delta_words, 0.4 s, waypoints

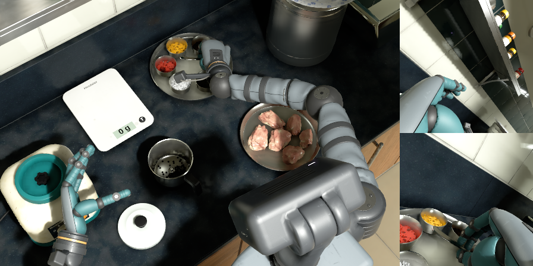R 20 1249 941, -17 89 41, 3 -42 91, 4, tips 16 38 124, 23 58 126, 7 57 125, -10 41 63, -21 39 57. L -180 1022 486, 75 -14 64, 65 23 -72, 96, tips 15 12 123, 21 -106 124, 4 -106 125, -13 -107 122, -28 -104 102. Camera 2132, 1 87 49, 100 -1 0

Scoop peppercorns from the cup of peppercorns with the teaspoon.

R right 0 tipaway 0 close 4t500503500i500499500m500499499r500500500l500500499 L right 0 tipaway 0
